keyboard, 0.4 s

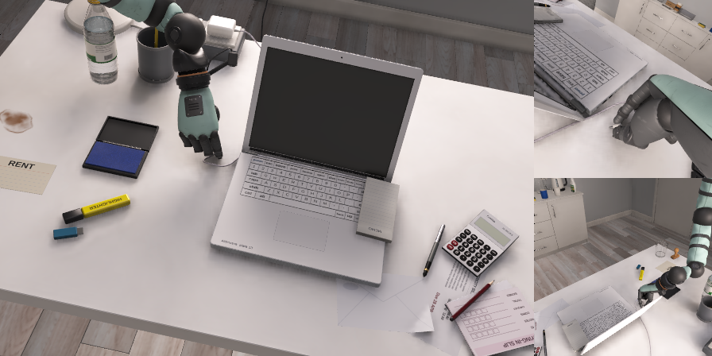R -7 879 851, 23 97 4, 8 2 -100, 0, tips 15 38 125, 21 55 126, 5 44 65, -12 42 58, -28 40 52. Base. Camera 1628, 8 74 67, 99 -11 0

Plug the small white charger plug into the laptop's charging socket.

> f1 s1 i2
